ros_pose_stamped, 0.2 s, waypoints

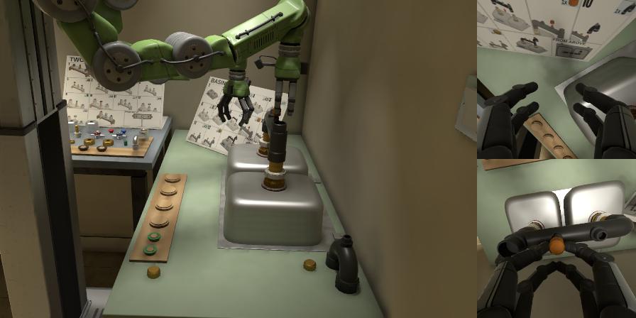R 564 70 323, 0 0 -100, 12 99 0, 18, tips 19 -16 146, 18 18 145, -18 5 146, -18 -6 146. L 438 404 185, 0 0 -100, 83 -56 0, 58, tips 19 37 146, 18 -37 146, -18 -37 147, -18 37 147. Base. Camera 401 -1054 637, 4 92 -38, 100 -2 5
right_pose: {position: {x: 0.5642, y: 0.0696, z: 0.3234}, orientation: {x: -0.059, y: -0.998, z: 0.001, w: 0.000}}
right_gripper: {position: 0.0176}
right_thumb: {thumb_x: 0.0185, thumb_y: -0.0161, thumb_z: 0.1456}
right_index: {index_x: 0.0184, index_y: 0.0175, index_z: 0.1453}
right_middle: {middle_x: -0.0184, middle_y: 0.0045, middle_z: 0.1464}
right_ring: {ring_x: -0.0184, ring_y: -0.0055, ring_z: 0.1464}
left_pose: {position: {x: 0.4381, y: 0.4044, z: 0.1847}, orientation: {x: 0.883, y: 0.470, z: 0.000, w: 0.001}}
left_gripper: {position: 0.0581}
left_thumb: {thumb_x: 0.0187, thumb_y: 0.0370, thumb_z: 0.1463}
left_index: {index_x: 0.0184, index_y: -0.0372, index_z: 0.1464}
left_middle: {middle_x: -0.0184, middle_y: -0.0372, middle_z: 0.1470}
left_ring: {ring_x: -0.0184, ring_y: 0.0368, ring_z: 0.1466}
base: {forward: 0.0000, left: 0.0000, turn_left: 0.000}

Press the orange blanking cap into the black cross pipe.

right_pose: {position: {x: 0.5633, y: 0.0702, z: 0.3156}, orientation: {x: -0.059, y: -0.998, z: 0.001, w: 0.001}}
right_gripper: {position: 0.0027}
right_thumb: {thumb_x: 0.0185, thumb_y: -0.0013, thumb_z: 0.1393}
right_index: {index_x: 0.0184, index_y: -0.0044, index_z: 0.1356}
right_middle: {middle_x: -0.0184, middle_y: -0.0201, middle_z: 0.1320}
right_ring: {ring_x: -0.0184, ring_y: 0.0193, ring_z: 0.1325}
left_pose: {position: {x: 0.4382, y: 0.4044, z: 0.1850}, orientation: {x: 0.883, y: 0.470, z: 0.000, w: 0.000}}
left_gripper: {position: 0.0580}
left_thumb: {thumb_x: 0.0192, thumb_y: 0.0369, thumb_z: 0.1463}
left_index: {index_x: 0.0184, index_y: -0.0370, index_z: 0.1464}
left_middle: {middle_x: -0.0184, middle_y: -0.0380, middle_z: 0.1470}
left_ring: {ring_x: -0.0184, ring_y: 0.0371, ring_z: 0.1466}
